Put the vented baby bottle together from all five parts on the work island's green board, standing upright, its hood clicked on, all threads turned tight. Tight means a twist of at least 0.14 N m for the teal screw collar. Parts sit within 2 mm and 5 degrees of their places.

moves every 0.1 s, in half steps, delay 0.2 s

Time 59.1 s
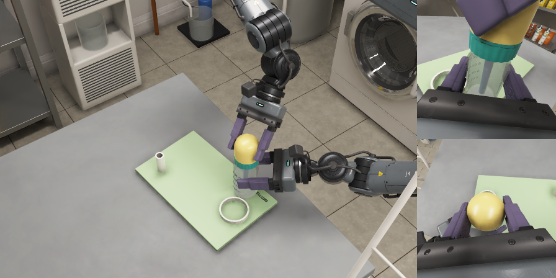C548 R515731445463571440415500553057e497656544 L512751448402518511511500599062e625694399

hold
hold
hold
hold
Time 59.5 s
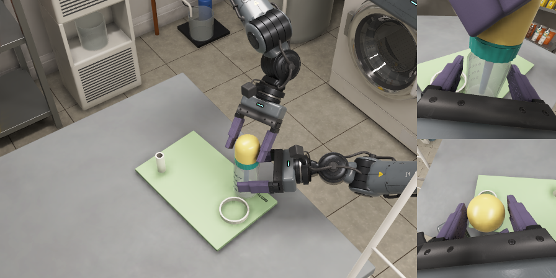C548 R515732445462571440415500553070e497656544 L512751448402517511511500599085e625695400

R502496502 L502498498
R506480509 L523492497
R511462517 L546486495
R514450521 L562482494e541480478
R513446525 L567478493e546476477
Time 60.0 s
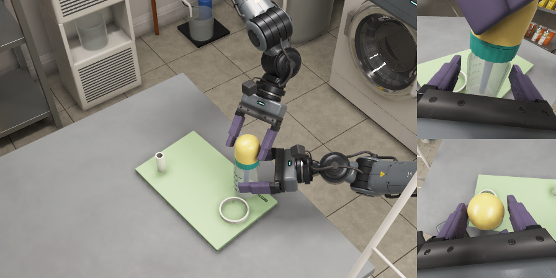C548 R515730446463571440415500553070e496655545 L514750447402517511511500599086e626694399

R513446525 L567472491
R517446526e500456500 L567466493
R522446533 L567458493
R525446540 L563452492
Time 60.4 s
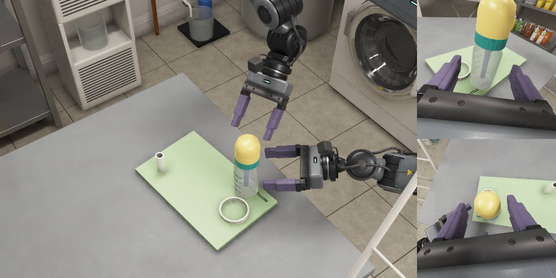C548 R518718451463571440415500553070e496648547 L529746446402518511511500599086e637689394

R523456539e506448501 L552458494
R518468530e511438496 L537468497
R509484516 L518482500
R503496505
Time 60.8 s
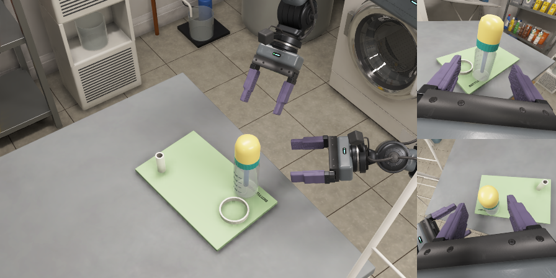C548 R523708458463571440415501553070e496638548 L542737444402518511511500599086e650682390

hold
hold
R500500500
hold
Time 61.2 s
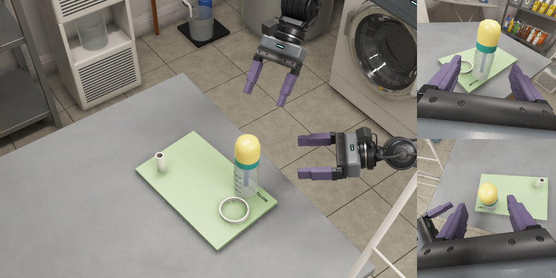C548 R525704461463571440415500553070e497633548 L545734444402517511511500599086e653680389

hold
hold
hold
hold
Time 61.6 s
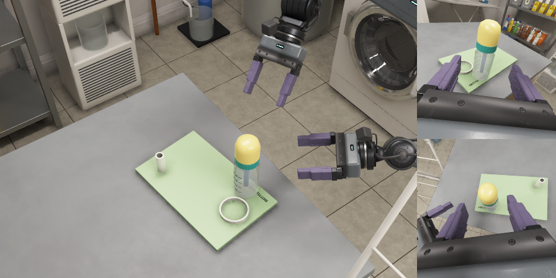C548 R525704461463571440415500553070e497633548 L545734444402517511511500599086e653680389

hold
hold
hold
hold
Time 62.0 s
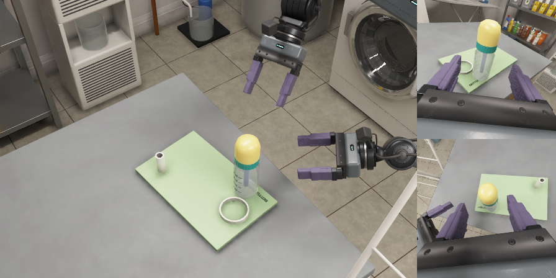C548 R525704461463571440415500553070e497633548 L545734444402517511511500599086e653680389

done
